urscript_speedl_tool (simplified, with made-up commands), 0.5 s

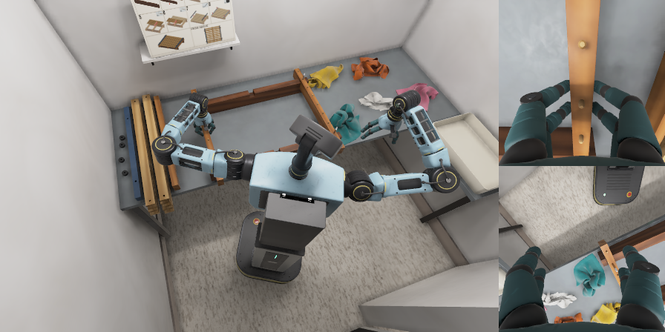R 585 930 654, 0 100 0, -98 0 18, 112, tips 19 -66 131, 19 66 131, -19 66 131, -19 -66 131. L -213 1125 813, 1 100 -2, -95 0 -31, 23, tips 19 20 130, 19 -20 131, -19 -20 131, -19 20 131. Base. Camera 1245, 2 88 47, 100 -2 0

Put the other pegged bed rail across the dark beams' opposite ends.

right: speedl(in_tool([0.000, 0.000, 0.000, 0.00, 0.00, 0.00]), a=5)
right: rq_move(0)
right: set_thumb([0.000, 0.000, 0.000])
right: set_index([0.000, 0.000, 0.000])
right: set_middle([0.000, 0.000, 0.000])
right: set_ring([0.000, 0.000, 0.000])
left: speedl(in_tool([0.000, 0.000, 0.016, 0.00, 0.00, 0.00]), a=5)
left: rq_move(235)
left: set_thumb([0.000, 0.000, 0.000])
left: set_index([0.000, 0.000, 0.000])
left: set_middle([0.000, 0.000, 0.000])
left: set_ring([0.000, 0.000, 0.000])
set_base([0.000, 0.000, 0.000])
